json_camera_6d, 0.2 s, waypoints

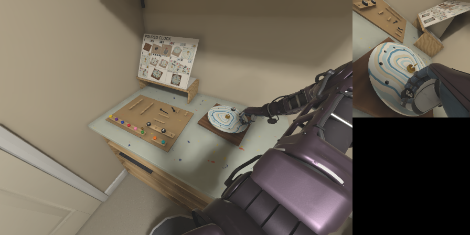R 373 23 644, -5 68 73, -64 -58 51, 16, tips 13 25 105, 21 53 105, 4 54 105, -8 36 47, -18 35 43. Base. Head -34 44. Camera 531, 0 -72 -69
{"arm": {"position": [0.373, 0.023, 0.644], "rotation": [-0.770, 0.439, -0.462, -0.636, -0.583, 0.506], "gripper": 0.016, "thumb": [0.013, 0.025, 0.105], "index": [0.021, 0.053, 0.105], "middle": [0.004, 0.054, 0.105], "ring": [-0.008, 0.036, 0.047], "little": [-0.018, 0.035, 0.043]}, "base": [0.000, 0.000, 0.000], "head": [-0.591, 0.760]}

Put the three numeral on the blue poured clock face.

{"arm": {"position": [0.373, 0.024, 0.645], "rotation": [-0.749, 0.458, -0.478, -0.661, -0.566, 0.493], "gripper": 0.002, "thumb": [0.015, 0.050, 0.095], "index": [0.018, 0.042, 0.101], "middle": [0.004, 0.042, 0.100], "ring": [-0.008, 0.036, 0.047], "little": [-0.018, 0.035, 0.043]}, "base": [0.000, 0.000, 0.000], "head": [-0.591, 0.760]}
